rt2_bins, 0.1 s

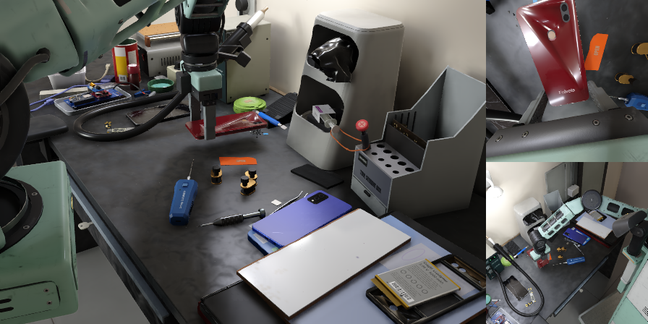R 556 417 58, 0 0 -100, 9 -100 0, 76. Camera 339 -526 493, 27 84 -47, 95 -31 0

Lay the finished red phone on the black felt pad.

0 141 115 128 128 128 90 87
